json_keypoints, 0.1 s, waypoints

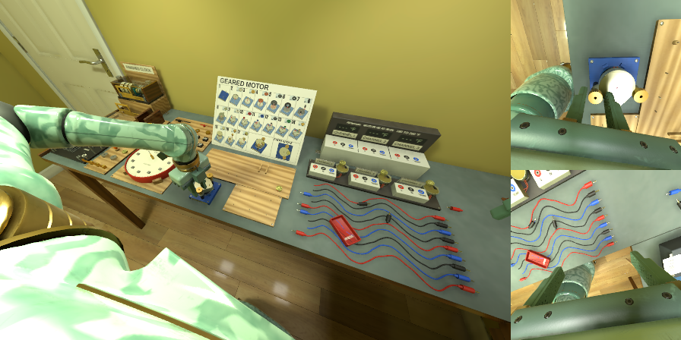R 519 -355 232, 0 0 -100, 0 -100 0, 110. L 345 371 60, -1 0 -100, 100 -8 -1, 29. Base. Camera 147 39 533, 58 33 -74, 49 -87 0
{"right": {"points": [518.8, -355.5, 352.3, 518.7, -290.4, 232.3, 518.7, -420.4, 232.3]}, "left": {"points": [345.5, 371.0, 180.3, 369.5, 369.1, 60.2, 320.3, 372.9, 60.4]}, "base": [0.0, 0.0, 0.000]}

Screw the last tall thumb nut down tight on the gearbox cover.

{"right": {"points": [518.6, -355.4, 352.0, 518.6, -290.4, 232.1, 518.6, -420.4, 232.0]}, "left": {"points": [345.6, 370.9, 180.3, 369.2, 366.6, 60.2, 320.7, 375.4, 60.5]}, "base": [0.6, -0.1, 0.001]}
